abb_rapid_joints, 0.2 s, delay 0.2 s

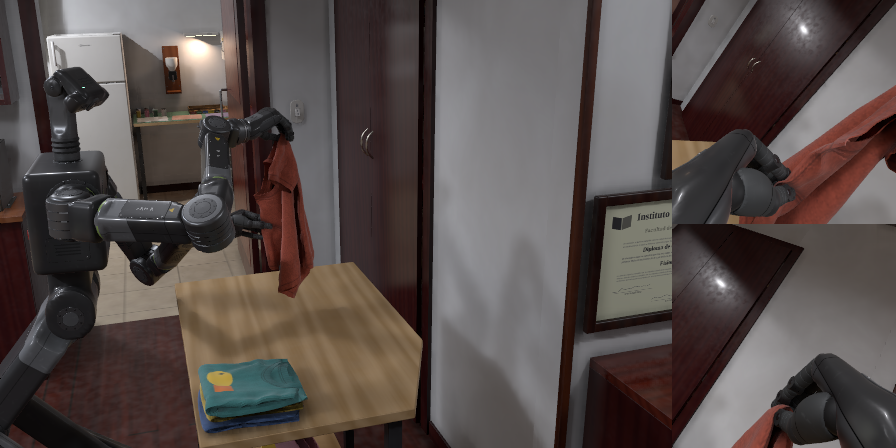R joints 90 33 -60 115 28 -62 64, 540 -12 513, 69 39 -61, 58 20 79, 0, tips 15 41 124, 21 52 126, 4 48 126, -12 46 122, -28 48 109. L joints 26 2 -55 116 -57 -89 134, 491 14 269, 93 -34 -17, -36 -93 -9, 0, tips 13 -42 125, 21 -51 126, 3 -50 125, -13 -47 122, -28 -49 109. Torso joints 310. Base. Camera 208 -1812 834, 24 92 -30, 97 -26 -3
T_ROB_R: MoveAbsJ [89.5,32.9,-60.0,114.6,27.6,-62.2,63.9], vmax, fine, tool0;
T_ROB_R: g_MoveTo 0.0;
T_ROB_R: Set_thumb [15.4,41.1,124.1];
T_ROB_R: Set_index [21.0,51.9,125.9];
T_ROB_R: Set_middle [4.4,48.2,126.0];
T_ROB_R: Set_ring [-12.4,46.4,121.9];
T_ROB_R: Set_little [-28.0,48.4,109.1];
T_ROB_L: MoveAbsJ [26.5,2.3,-54.8,115.6,-56.5,-88.6,134.1], vmax, fine, tool0;
T_ROB_L: g_MoveTo 0.0;
T_ROB_L: Set_thumb [13.2,-41.6,124.9];
T_ROB_L: Set_index [21.2,-51.3,125.9];
T_ROB_L: Set_middle [2.7,-50.2,125.4];
T_ROB_L: Set_ring [-12.7,-47.3,121.6];
T_ROB_L: Set_little [-27.9,-49.0,109.3];
Set_torso [310.5];
Set_base [0.0,0.0,0.0];

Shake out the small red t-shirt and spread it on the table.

T_ROB_R: MoveAbsJ [91.8,35.4,-60.3,113.6,30.9,-61.1,62.8], vmax, fine, tool0;
T_ROB_R: Set_thumb [20.4,79.7,101.0];
T_ROB_R: Set_index [18.9,28.0,113.7];
T_ROB_R: Set_middle [4.9,35.4,118.7];
T_ROB_R: Set_little [-27.9,48.4,109.1];
T_ROB_L: MoveAbsJ [29.9,10.1,-53.2,121.4,-49.4,-85.2,122.7], vmax, fine, tool0;
T_ROB_L: Set_thumb [21.2,-82.9,100.5];
T_ROB_L: Set_index [18.6,-26.4,114.0];
T_ROB_L: Set_middle [4.8,-38.7,118.9];
T_ROB_L: Set_ring [-12.7,-47.2,121.6];
T_ROB_L: Set_little [-27.5,-49.5,109.3];
